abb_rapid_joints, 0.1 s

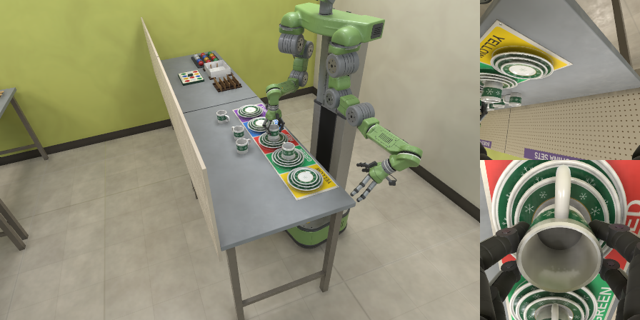R joints -26 -62 62 103 134 129 -17, 255 -113 905, 0 0 -100, -100 7 0, 53, tips 19 -35 146, 18 34 146, -18 33 146, -18 -34 146. L joints 81 1 73 17 139 165 -109, 258 541 974, 41 -53 -74, 79 61 0, 126, tips 19 101 127, 18 -102 129, -18 -102 128, -18 102 129. Torso joints 782. Base. Camera 1136 1214 1919, -34 -71 -61, -87 48 -7
T_ROB_R: MoveAbsJ [-25.5,-62.3,62.5,103.1,133.5,129.4,-17.0], vmax, fine, tool0;
T_ROB_R: g_MoveTo 52.9;
T_ROB_R: Set_thumb [18.5,-34.6,146.4];
T_ROB_R: Set_index [18.4,34.2,146.4];
T_ROB_R: Set_middle [-18.4,32.9,146.1];
T_ROB_R: Set_ring [-18.4,-33.8,146.4];
T_ROB_L: MoveAbsJ [81.2,1.1,73.5,16.8,138.5,165.0,-109.4], vmax, fine, tool0;
T_ROB_L: g_MoveTo 126.1;
T_ROB_L: Set_thumb [18.5,101.2,127.0];
T_ROB_L: Set_index [18.4,-102.1,128.6];
T_ROB_L: Set_middle [-18.4,-102.4,128.4];
T_ROB_L: Set_ring [-18.4,102.1,128.7];
Set_torso [781.8];
Set_base [0.0,0.0,0.0];

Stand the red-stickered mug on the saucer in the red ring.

T_ROB_R: MoveAbsJ [-25.5,-61.2,60.9,102.6,134.7,127.8,-15.9], vmax, fine, tool0;
T_ROB_R: g_MoveTo 38.7;
T_ROB_R: Set_thumb [18.5,-30.6,145.4];
T_ROB_R: Set_index [18.4,28.2,145.4];
T_ROB_R: Set_middle [-18.4,26.9,145.1];
T_ROB_R: Set_ring [-18.4,-27.8,145.4];
T_ROB_L: Set_thumb [18.5,101.4,126.8];
T_ROB_L: Set_index [18.4,-102.1,127.9];
T_ROB_L: Set_middle [-18.4,-102.2,127.9];
T_ROB_L: Set_ring [-18.4,102.7,128.1];
Set_base [0.0,0.1,0.0];
